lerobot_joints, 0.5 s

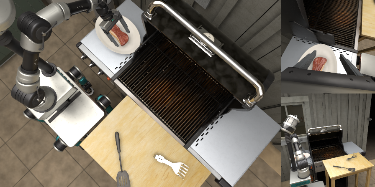R joints -104 41 -10 83 -26 59 103, 76 586 119, 48 7 -88, 14 -99 0, 102. Torso joints 280. Camera 554 247 1248, -13 15 -98, 72 70 1
{"j1.pos": -103.9, "j2.pos": 40.5, "j3.pos": -9.9, "j4.pos": 82.7, "j5.pos": -26.2, "j6.pos": 59.2, "j7.pos": 102.5, "grip.pos": 80, "t1.pos": 279.7}

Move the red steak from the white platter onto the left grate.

{"j1.pos": -103.1, "j2.pos": 53.1, "j3.pos": 6.7, "j4.pos": 67.3, "j5.pos": -35.6, "j6.pos": 69.4, "j7.pos": 116.2, "grip.pos": 80, "t1.pos": 279.4}
